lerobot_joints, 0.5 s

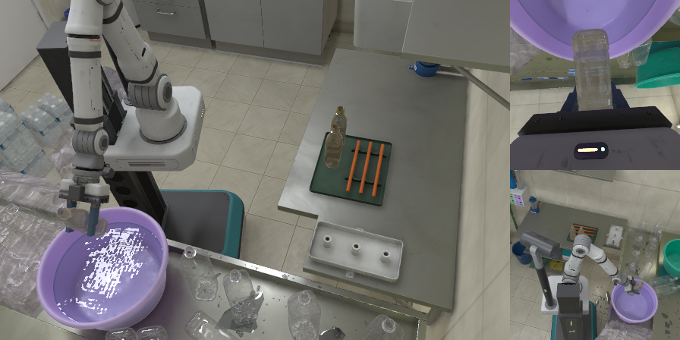R joints 100 6 140 0 -17 0, -21 -479 1013, -13 -76 -64, 99 -16 0, 50. Torso joints 478. Camera 526 -988 1892, -10 62 -78, 99 7 -8
{"j1.pos": 99.6, "j2.pos": 6.2, "j3.pos": 140.3, "j4.pos": -0.4, "j5.pos": -16.9, "j6.pos": 0.1, "grip.pos": 45, "t1.pos": 477.8}

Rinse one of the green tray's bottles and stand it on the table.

{"j1.pos": 99.6, "j2.pos": 19.1, "j3.pos": 139.0, "j4.pos": -0.2, "j5.pos": -28.6, "j6.pos": -0.1, "grip.pos": 42, "t1.pos": 477.9}
